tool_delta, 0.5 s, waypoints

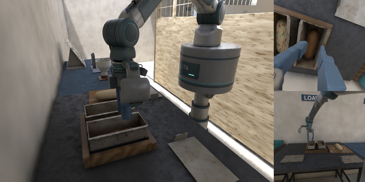R -39 277 453, 2 100 -5, 34 -5 -94, 37. Base. Camera 414, -1 39 92, 100 2 0

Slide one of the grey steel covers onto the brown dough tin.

R686541557506500500483 B500500500
